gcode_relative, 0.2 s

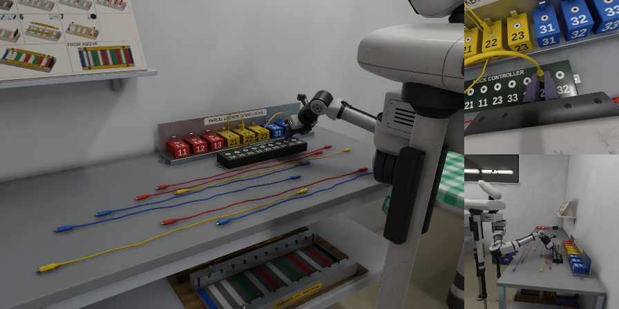R 834 -175 68, 71 0 -71, 0 -100 0, 11. Base. Camera -209 723 511, 79 -49 -36, -52 -85 0

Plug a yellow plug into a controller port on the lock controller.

G91 G1 X0.3 Y0.1 Z-8.9 A0.0 B0.0 C0.0 S0.1
